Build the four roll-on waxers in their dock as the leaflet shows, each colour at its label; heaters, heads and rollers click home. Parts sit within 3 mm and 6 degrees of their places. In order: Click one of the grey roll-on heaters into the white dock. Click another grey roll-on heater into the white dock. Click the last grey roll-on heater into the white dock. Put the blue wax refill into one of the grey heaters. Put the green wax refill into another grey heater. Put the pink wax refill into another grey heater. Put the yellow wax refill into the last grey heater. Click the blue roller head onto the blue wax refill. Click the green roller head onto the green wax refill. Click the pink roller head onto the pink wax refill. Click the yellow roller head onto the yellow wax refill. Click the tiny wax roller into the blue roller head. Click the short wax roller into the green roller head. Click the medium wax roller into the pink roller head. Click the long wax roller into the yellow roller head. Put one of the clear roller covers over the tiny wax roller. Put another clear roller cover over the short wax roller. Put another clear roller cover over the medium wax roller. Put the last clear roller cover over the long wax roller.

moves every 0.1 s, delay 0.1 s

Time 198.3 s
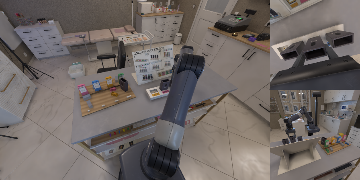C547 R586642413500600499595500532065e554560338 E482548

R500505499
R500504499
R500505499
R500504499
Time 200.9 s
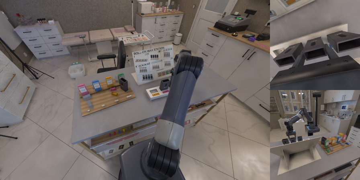C547 R586648413500600499595500532065e555562339 E482548

hold
hold
hold
hold
R499489498
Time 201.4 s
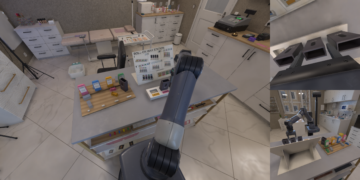C547 R586648413500600499595500532078e555562339 E482548

R499476498
R494464499500501500500
R487458499500504500500
R471459498500508500500
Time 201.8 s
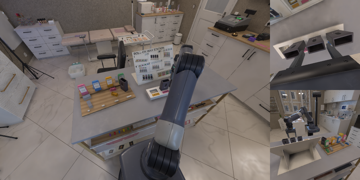C547 R584635413500600499595500530078e552557336 E482548

R455467497500512500500
R444480496500515500500
R440491496500517500500
R439500497500518500500
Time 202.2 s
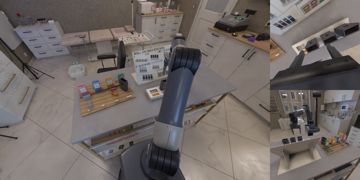C547 R558625412501600499600499505078e541549332 E482548

R439505497500517501500
R439506497500517501500
R440506497500517501500
R439507497500517501500
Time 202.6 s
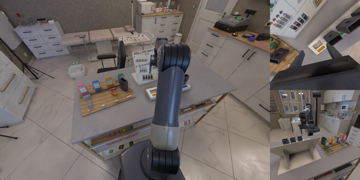C547 R532628411500600499598500480078e530546330 E482548

R440507497501517500500
R439507497501518500500
R440506497500518501500
R441507497500517501500
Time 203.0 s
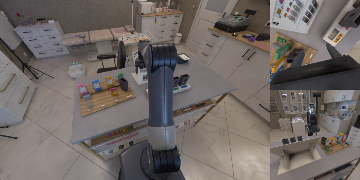C547 R506632411500600499589500455078e519546331 E482548

R442507497500516501500
R447508497500515500500
R454508498501514500500
R462509498501511501500
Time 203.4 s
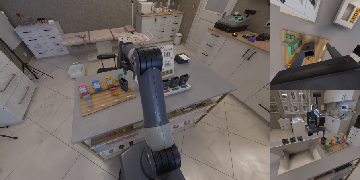C547 R486635410501600500578499438078e509550332 E482548

R471509498500508501500
R484510498500505501500
R494511499
R500507499
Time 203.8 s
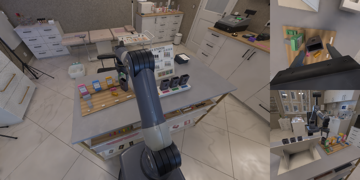C547 R477640410500600500573500432078e504553334 E482548

R501502499500500500500
hold
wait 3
R502499499
hold
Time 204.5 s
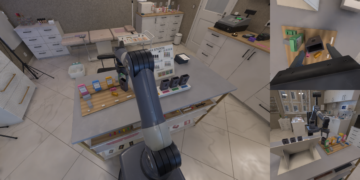C547 R477640410500600500573500432078e504553334 E482548

hold
hold
R501501500
R501503500
R501504500500499500500
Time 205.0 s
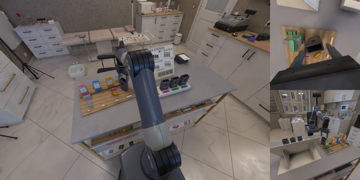C547 R477641410500600500573500432078e504553335 E482548

R501505499
R501505499
R501505499
R500504499
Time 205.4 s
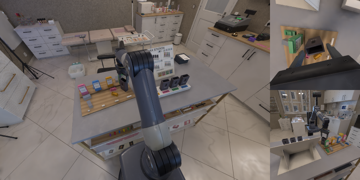C547 R477643410500600500574500432078e504554335 E482548

R500504499
R501505499
R501505500
R501505500
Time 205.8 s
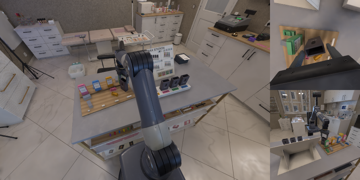C547 R477646410500600500574500432078e504555336 E482548

R501504499
R501505498
R501505499
R500505499
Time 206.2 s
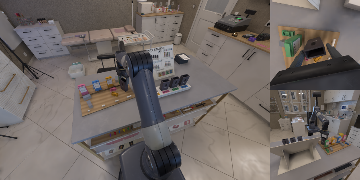C547 R477648410500600500574500432078e504556337 E482548

R501505499
hold
R501500499
hold
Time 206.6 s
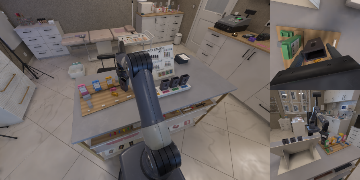C547 R477650410500600500574500432078e504556337 E482548

hold
R501499499500500500460
R501499499500500500460
R501499499500500500460
R501499499500500500460
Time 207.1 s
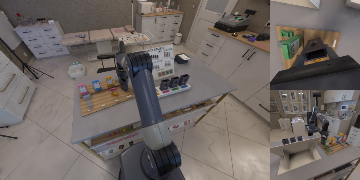C547 R477650410500600500574500432066e504556337 E482548

R501499499500500500490
R501499499500500500490
R501499499500500500490
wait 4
R501487499
R502475499
R508464498501496501500
R519462496500491501500
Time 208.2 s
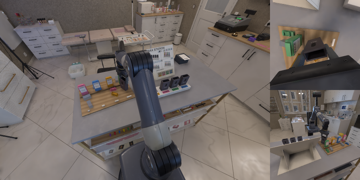C547 R478643410500600500574500433065e505553334 E482548

R539472492500482500500
R556489490500474499500
R565497488500470500500
R566499487500469500500
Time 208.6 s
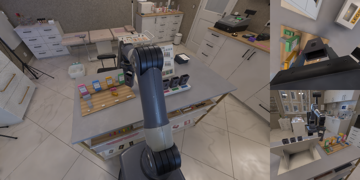C547 R496634407500600500591500458065e516545328 E482548

R565501487500469499500
R563502488500470499500
R559502489500472499500
R553503489500475499500
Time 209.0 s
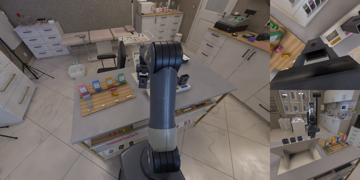C547 R527635401500600500600500507065e527541323 E482548

R543505491500479499500
R534507493500484500500
R519509496500490500500
R508511498
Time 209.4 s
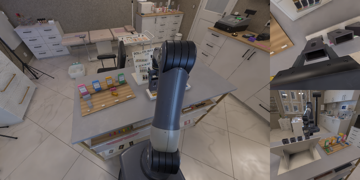C547 R541638398499600500595500530065e532540323 E482548

R502507499
hold
hold
hold
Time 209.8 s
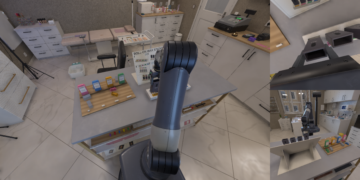C547 R542641398500600500595500532065e533541324 E482548

hold
R499499500
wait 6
R500500500
R500502500
